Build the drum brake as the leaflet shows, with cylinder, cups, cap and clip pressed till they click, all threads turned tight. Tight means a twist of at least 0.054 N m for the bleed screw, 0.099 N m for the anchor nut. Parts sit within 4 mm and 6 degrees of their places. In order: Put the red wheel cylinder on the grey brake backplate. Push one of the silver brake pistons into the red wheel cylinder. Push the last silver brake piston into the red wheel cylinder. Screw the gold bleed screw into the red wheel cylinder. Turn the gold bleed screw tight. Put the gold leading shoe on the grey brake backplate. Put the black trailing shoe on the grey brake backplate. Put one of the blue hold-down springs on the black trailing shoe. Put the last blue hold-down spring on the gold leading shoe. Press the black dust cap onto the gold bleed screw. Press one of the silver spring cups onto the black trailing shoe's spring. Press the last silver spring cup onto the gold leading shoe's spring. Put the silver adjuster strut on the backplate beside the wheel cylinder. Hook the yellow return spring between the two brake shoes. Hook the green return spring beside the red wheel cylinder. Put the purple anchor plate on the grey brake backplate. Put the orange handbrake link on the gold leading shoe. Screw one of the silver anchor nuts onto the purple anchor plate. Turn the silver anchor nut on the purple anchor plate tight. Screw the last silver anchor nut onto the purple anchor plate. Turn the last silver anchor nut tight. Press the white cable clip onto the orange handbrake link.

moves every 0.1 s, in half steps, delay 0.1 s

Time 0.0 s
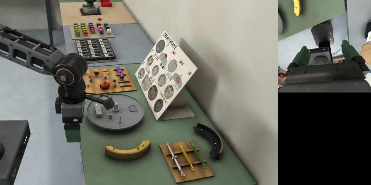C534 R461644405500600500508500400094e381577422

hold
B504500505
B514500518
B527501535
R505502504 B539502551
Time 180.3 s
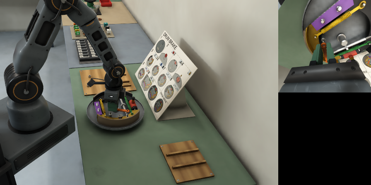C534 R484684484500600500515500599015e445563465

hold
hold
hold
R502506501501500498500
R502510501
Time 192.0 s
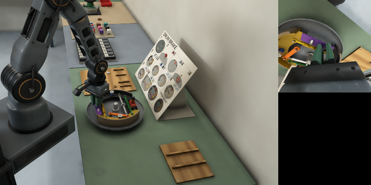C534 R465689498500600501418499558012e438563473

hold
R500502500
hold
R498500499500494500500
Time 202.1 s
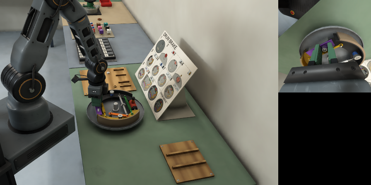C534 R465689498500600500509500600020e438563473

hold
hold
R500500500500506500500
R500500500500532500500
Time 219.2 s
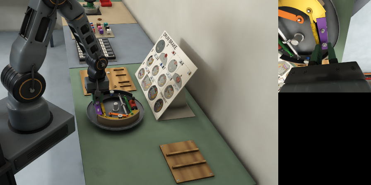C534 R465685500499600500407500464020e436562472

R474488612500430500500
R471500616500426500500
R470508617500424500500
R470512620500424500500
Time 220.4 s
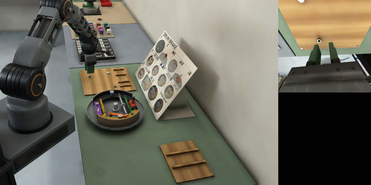C534 R447692575500600499542499409027e429587511

R499522512
R500508503500498500500
hold
R500502500
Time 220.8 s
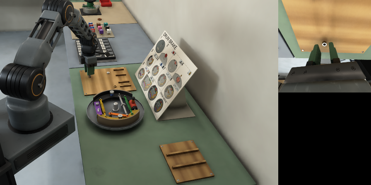C534 R446696577500600499548499412027e429593515

hold
hold
R500514500
R501526498
R503528500500502500500
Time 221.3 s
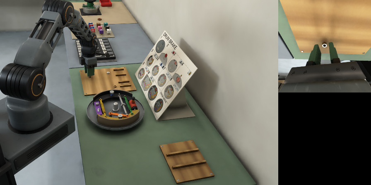C534 R446699577500600499548499412027e429594515

R503522500
R500512500
hold
hold
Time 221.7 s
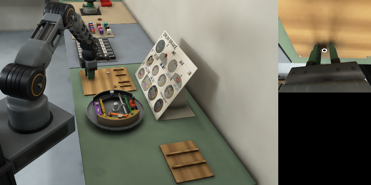C534 R447703577500600499547500412027e430597517

R498500499500500500473
hold
hold
hold
hold
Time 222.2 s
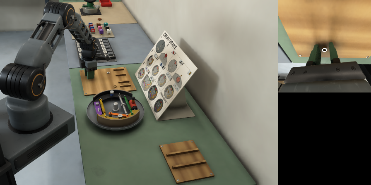C534 R446703577500600500547500412027e429597517

hold
hold
hold
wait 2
R501482498500498500500
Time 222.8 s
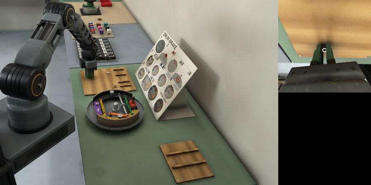C534 R446703577500600500547500412012e429597517

R504462491500490500500
R511454461502464501500
R519458432502434501500
R521464416500420500500
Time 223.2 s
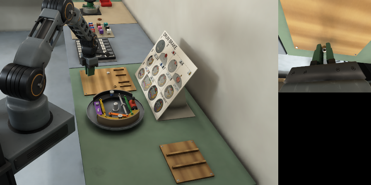C534 R448695571500600501564501423012e430590513

R521472411498416499500
R523478412498414499500
R523480412497414500500
R523480412499414502500
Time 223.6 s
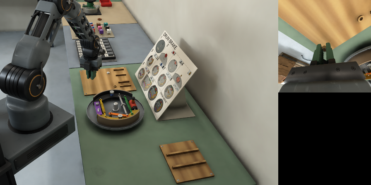C534 R453689552500600501597500477012e431577501

R523482412500414500500
R523484412498416499500
R522486414498416499500
R522488414499414502500
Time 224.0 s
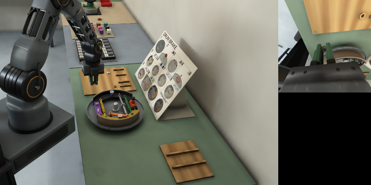C534 R458685532500600501591500541012e433569489

R523488412499414502500
R523490412498414499500
R523490412498414499500
R522492414500414500500
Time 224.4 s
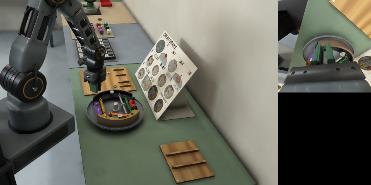C534 R462683515500600501554500584012e433563478

R523494412500414500500
R522498414498416499500
R520506420498422499500
R515518446500448500500
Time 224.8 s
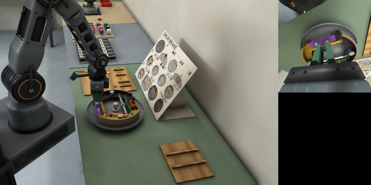C534 R467682493500600501485500599012e433560468

R509524474500474500500
R503518492498490499500
R501506498498496499500
R500500500
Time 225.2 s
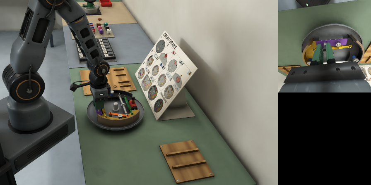C534 R468686488500600500467500594012e437560467

hold
hold
R500506500
R499512502
R500514503
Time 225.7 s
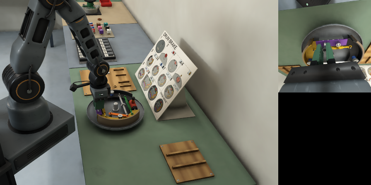C534 R468686488500600500466500594012e437561467

R502514501
hold
hold
hold
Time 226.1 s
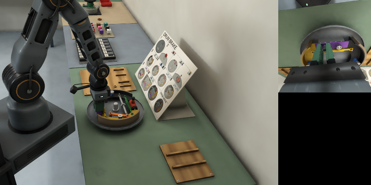C534 R468689488500600500466500594012e439562469

R500500500500532500500
R500500500500566500500
R500500500500590500500
R500500500500604500500
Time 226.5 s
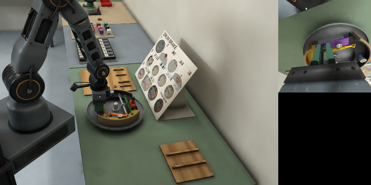C534 R468689488500600500490500600012e439562469

R500500500500612500500
R500500500500614500500
R500500500500614500500
R500500500500614500500
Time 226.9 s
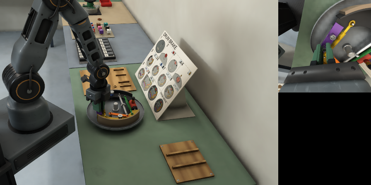C534 R468689488500600500567500574012e440562469

R500500500498614499500
R500500500498614499500
R500500500500612500500
R502500501500612500500
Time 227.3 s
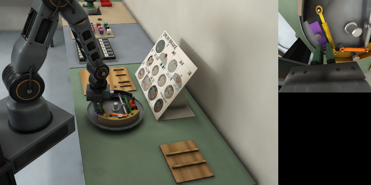C534 R468689488500600500600500496012e439562469

R502500501498614499500
R502500501498614499500
R502500501500614500500
R502500501501614498500
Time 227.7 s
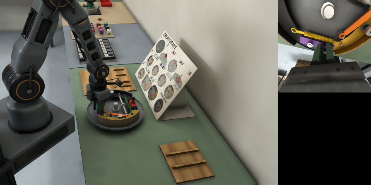C534 R468689488500600500570500428012e439562469

R502500501500614497500
R502500501500612500500
R502500501500614500500
R502500501498614499500
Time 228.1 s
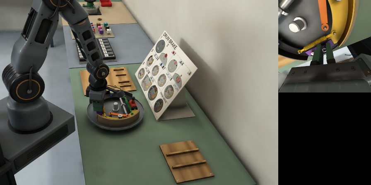C534 R468689488500600500480500402012e440562469

R502500501500614500500
R502500501500612500500
R502500501498612499500
R502500501498614499500
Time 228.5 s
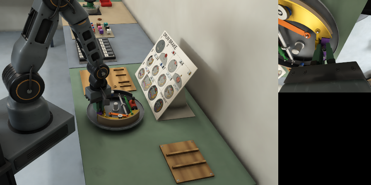C534 R468689488499600500412500453012e440562469

R502500501500614500500
R503500500500610500500
R503500500500596500500
R502500501500576500500
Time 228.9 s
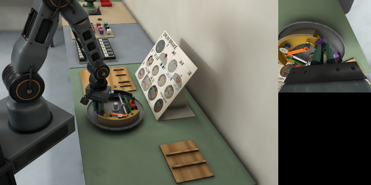C534 R468689488499600500407499536012e440562469

R502500501498544499500
hold
R502500501500502500500
hold
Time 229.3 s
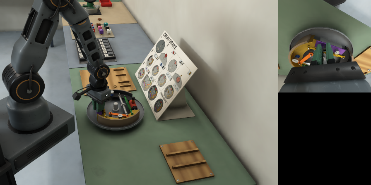C534 R468689488500600500426500567012e440562469

hold
R502500501500498500510
R502500501500498500508
hold
R500502500500500500500
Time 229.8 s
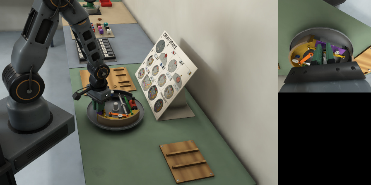C534 R468689488500600500426500567015e440562469

R498500499500494500500
R498500499500468500500
R500500500500440500500
R500500500500414500500
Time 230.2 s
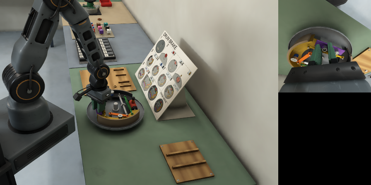C534 R468689488500600500423500563020e440562469

R500500500500398500500
R500500500500390500500
R500498500500388500500
R500498500500390500500
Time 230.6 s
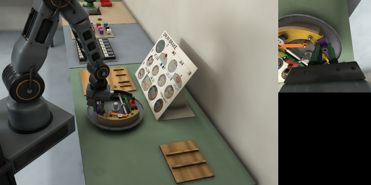C534 R468689488500600500400500500020e440562469

R500500500500390500500
R500500500500388500500
R500500500499390502500
R500500500499388502500
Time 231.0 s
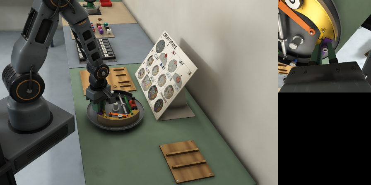C534 R468689488501600500442500418020e439562469

R500500500502390501500
R500498500502390501500
R500498500500388500500
R500500500500390500500
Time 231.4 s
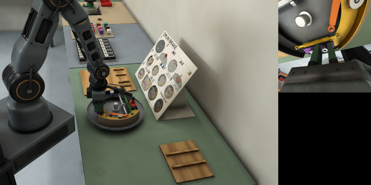C534 R468689488500600500524500403020e439562469

R500500500500390500500
R500500500500388500500
R500500500500390500500
R500500500500390500500
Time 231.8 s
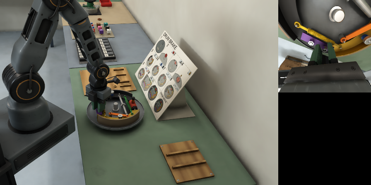C534 R468689488500600500589500454020e439562469

R500500500500390500500
R500498500500390500500
R500498500500390500500
R500500500500388500500
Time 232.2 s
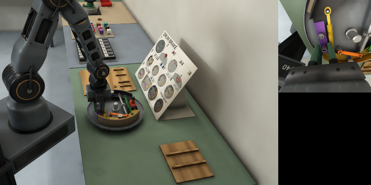C534 R468689488500600500593500536020e439562469

R500500500500390500500
R500500500500406500500
R500500500500428500480
R500500500500458500500
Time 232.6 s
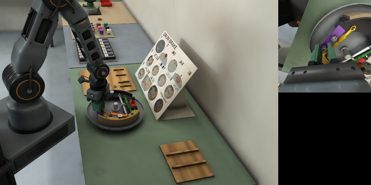C534 R468689488500600500539500592020e439562469

hold
hold
hold
hold
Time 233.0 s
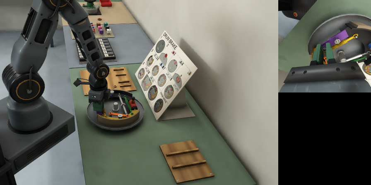C534 R468689488500600500521500598012e439562469

R502500501500506500500
R502500501500532500500
R502500501500562500500
R502500501500588500500
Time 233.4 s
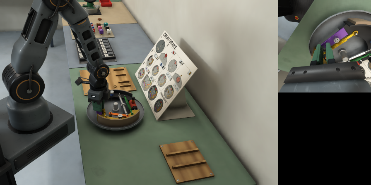C534 R468689488500600500537500593012e439562469

R502500501500604500500
R502500501500610500500
R502500501500612500500
R502500501500614500500
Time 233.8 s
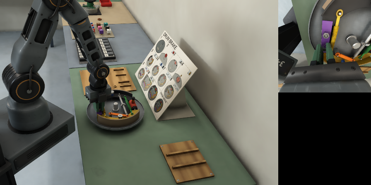C534 R468689488500600500586500550012e439562469

R502500501500614500500
R502500501500612500500
R502500501498612499500
R502500501498614499500
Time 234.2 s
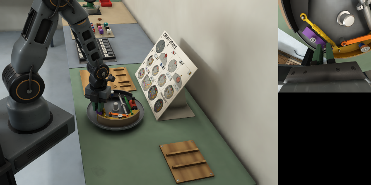C534 R468689488500600500591500458012e439562469

R502500501500614500500
R502500501501612498500
R502500501501612498500
R502500501500610500500
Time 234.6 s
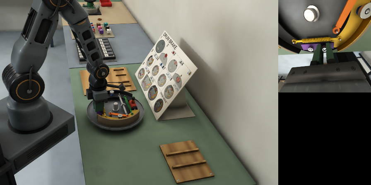C534 R468689488500600500527500404012e439562469

R502500501500610500500
R502500501498612499500
R502500501498612499500
R502500501500610500500
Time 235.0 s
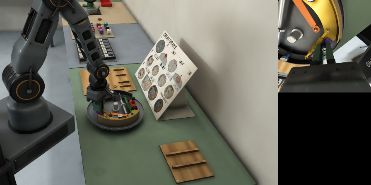C534 R468689488500600500455500411012e439562469

R502500501501610498500
R502500501500610497500
R502500501500612500500
R502500501500610500500
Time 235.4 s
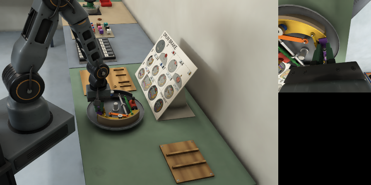C534 R468689488500600500403500475012e439562469

R502500501500608500500
R502500501500594500500
R502500501498574499500
R502500501498542499500
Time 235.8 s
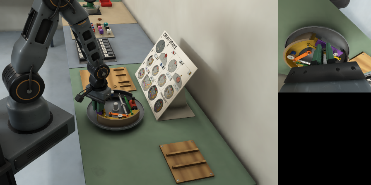C534 R468689488499600500418499558012e440562469

R502500501500514500500
hold
hold
R502500501501498498510
R502500501501498498508
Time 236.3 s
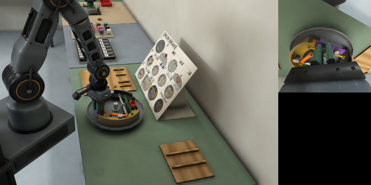C534 R468689488499600500426500568012e440562469

hold
hold
R500500500500494500500
R498500499500470500500
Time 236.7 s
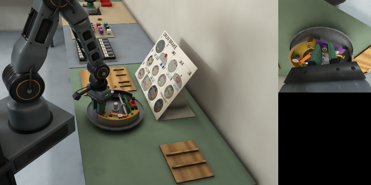C534 R468689488500600500426500567020e440562469

R500500500500440500500
R500500500500414500500
R500500500500398500500
R500500500500390500500
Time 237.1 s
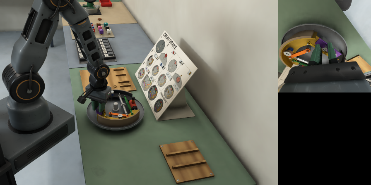C534 R468689488500600500408500540020e440562469

R500500500500388500500
R500500500500390500500
R500500500500390500500
R500500500500388500500
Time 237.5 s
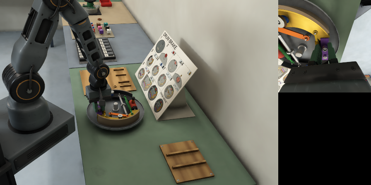C534 R468689488500600500414500450020e440562469

R500500500500388500500
R500498500500390500500
R500498500500390500500
R500500500500390500500
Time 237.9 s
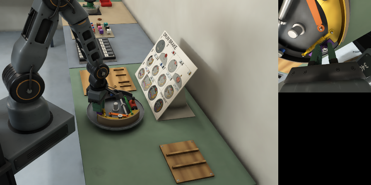C534 R468689488501600500481500402020e439562469

R500502500500388500500
R500500500499390502500
R500500500499390502500
R500500500500388500500
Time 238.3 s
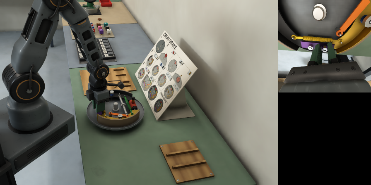C534 R468689488500600500561500421020e439562469

R500500500500388500500
R500500500500390500500
R500500500500390500500
R500500500500390500500
